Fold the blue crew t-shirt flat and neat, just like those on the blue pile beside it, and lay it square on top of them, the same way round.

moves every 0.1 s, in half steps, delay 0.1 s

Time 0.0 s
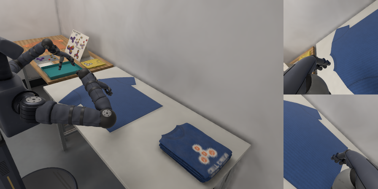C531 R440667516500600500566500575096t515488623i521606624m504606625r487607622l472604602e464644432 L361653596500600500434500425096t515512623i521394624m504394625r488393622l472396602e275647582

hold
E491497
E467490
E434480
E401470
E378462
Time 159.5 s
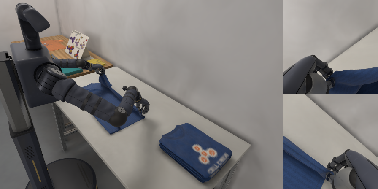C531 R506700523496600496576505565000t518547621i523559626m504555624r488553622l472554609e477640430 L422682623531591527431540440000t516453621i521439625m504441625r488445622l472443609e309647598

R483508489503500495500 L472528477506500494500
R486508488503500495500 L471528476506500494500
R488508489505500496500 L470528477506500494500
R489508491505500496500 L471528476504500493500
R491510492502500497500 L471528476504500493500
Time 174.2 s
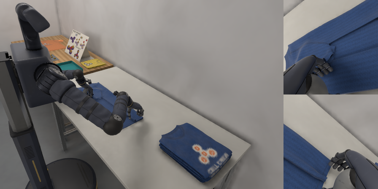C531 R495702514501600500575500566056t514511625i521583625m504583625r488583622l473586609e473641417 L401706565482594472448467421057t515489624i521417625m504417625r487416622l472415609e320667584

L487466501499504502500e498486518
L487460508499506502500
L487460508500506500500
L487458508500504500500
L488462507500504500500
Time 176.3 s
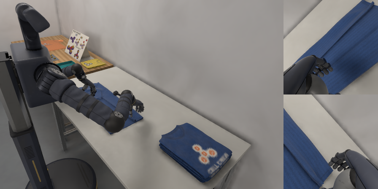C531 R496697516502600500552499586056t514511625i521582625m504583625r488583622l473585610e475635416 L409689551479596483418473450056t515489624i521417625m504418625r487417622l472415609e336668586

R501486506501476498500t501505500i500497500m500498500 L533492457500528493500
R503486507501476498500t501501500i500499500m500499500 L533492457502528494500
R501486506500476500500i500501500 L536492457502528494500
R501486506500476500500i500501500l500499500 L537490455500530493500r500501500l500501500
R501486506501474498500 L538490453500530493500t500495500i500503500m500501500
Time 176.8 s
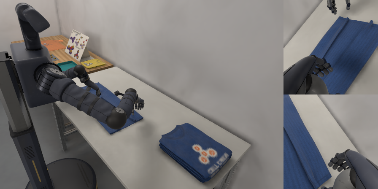C531 R496693518503600501531498595053t515513625i521581625m504581626r488582622l473585610e477630416 L419687540481598489406478473056t515489624i521418625m504418625r487417622l472416609e348670583

R501486506499474497500 L538490453501530491500t500499500i500501500m501500500
R504484505498474499500 L537492455501530491500m500501500e545494494
R503486507500474500500t500501500i500499500m500499500r500499500 L537492455500530493500t500501500m500501500r500501500
R503486507500474500500 L537490455500530493500
R501486506500476500500 L537490455502530494500
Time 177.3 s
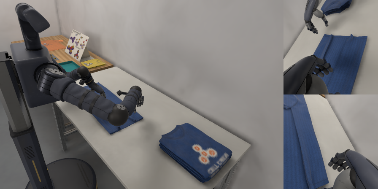C531 R497689519504600501507498600054t515512625i521581625m504581626r488582622l473584610e479627418 L430685528485599495401485501053t515487624i521419625m504419625r487418622l472417609e361669581

R501484506501476498500 L537492455502530494500
R502486504499474497500r500499500l500499500 L537492455500530493500t500499500i500501500
R502486504498474499500 L534490456501530491500m500501500
R501486506500476500500 L533490457500528493500
R501486506500476500500 L535492458500528493500
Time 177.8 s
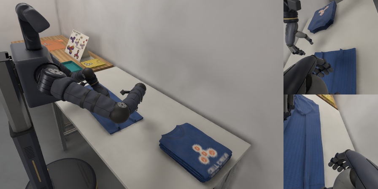C531 R497685520504600502483499598052t515513625i521581625m504580626r488581622l473583610e480626421 L440683515491600501405491529052t515487624i521420625m504419625r487419622l472417609e373667576

R501488506500478500500m500499500 L534492460500528493500t500499500i500501500r500501500l500501500
R501488506501478498500i500499500 L533492462502526494500i500501500
R502488504499478497500 L530492462502524494500i501500500
R502488504498480499500 L529492464500524493500i500499500
R501488506500480500500e507492519 L528492466499524494500i500499500
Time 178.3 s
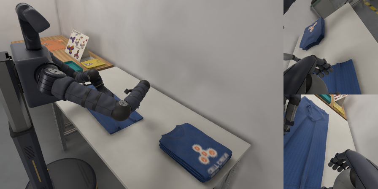C531 R498682522505600503462499592051t515513625i521580625m504580626r488581622l473583610e481626425 L449680505497600504415495552050t515486624i521421626m504420625r487420622l472418609e384664572

R501490506500482500500t500501500 L527494467501522496500i499500500
R502490504500482500500 L526494469501520496500i500501500
R502490504501484498500 L523494472501518496500
R501492503499486497500r500499500l500499500 L521494473501518496500t500499500
R501492503498486499500 L520494477501516496500t499500500m500501500
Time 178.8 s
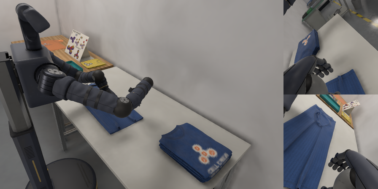C531 R498679523505600505446499584051t515514625i521580625m504579626r488581622l473583610e483625430 L457679496502600504427498569050t515486624i521421626m504420625r487420622l472418609e392660567

R501492503500488500500 L516496479501514496500
R501496503500494500500 L509498489499508497500
L502498497
hold
hold
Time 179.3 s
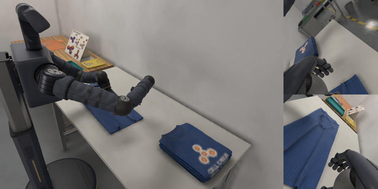C531 R499678524505600504440500580051t515514625i521580625m504579626r488580622l473582610e483625432 L460678492505600504434500576050t515485624i521421626m504421625r487420622l472418609e395658565

R498500499 L500502500
R498508499e500506500 L500510500e499506502
R500524500e500522500 L500524500e499522502
R500540500e499538502 L500538500e499536502
R500550500e499546502 L500550500e496544502
R500548500e499544502 L500548500e497544501
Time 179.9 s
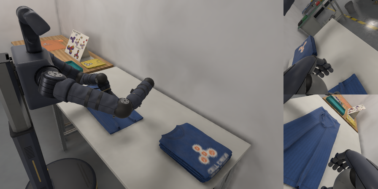C531 R498683524505600504440500580051t515514625i521580625m504579626r488580622l473582610e483629432 L460683492505600504434500575050t515486624i521421626m504421625r487420622l472418609e395663565

R500544500e500542500 L499544502e497542501
R500538500e500538500 L498536499e500540500
R500538500e500538500 L498538499e500540500
R500538500e500540500 L500538500e500540500
R500536500e500538500 L500536500e502538501
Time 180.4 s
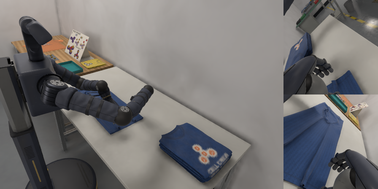C531 R499695524505600504440500580051t515514625i521580625m504579626r488580622l473582610e483641432 L460695492505600504434500575050t515486624i521421626m504421625r487420622l472418609e395674565

R498524499e501532498 L500524500e506534502
hold
R500500500 L500500500
hold
hold
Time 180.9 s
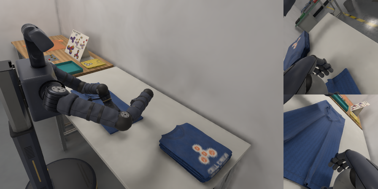C531 R499700524505600504440500580051t515514625i521580625m504579626r488580622l473582610e483647432 L461700492505600504434500575050t515486624i521421626m504421625r487420622l472418609e396680565

hold
R499510502 L499510502
R498516503499498502500 L497518501
R498522503 L497522501499502502500
R499526504499498502500 L496524502
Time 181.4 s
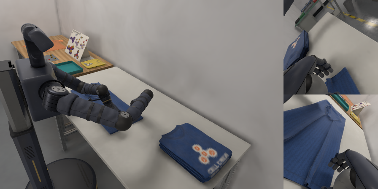C531 R498702524504600504439500580051t515514625i521580625m504579626r488580622l473582610e483648433 L460702492505600504434500575050t515486624i521421626m504421625r487420622l472418609e395681565

R498528506499498502500 L496526502497502501500
R498526506497498501500 L497526501497502501500
R499522504 L496524502
R498518503499500502500 L497520501499500502500
R499512502 L497512501
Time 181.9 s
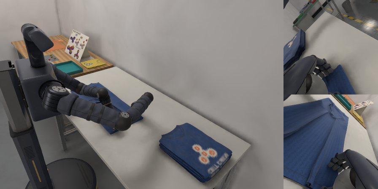C531 R498709525503600502438500579051t515514625i521580625m504579626r488580622l473582610e482651436 L459709492504600503436500577050t515486624i521421626m504421625r487420622l472418609e392684566

hold
hold
hold
R500500500 L500502500
R500504500 L500504500
R500506500 L500506500
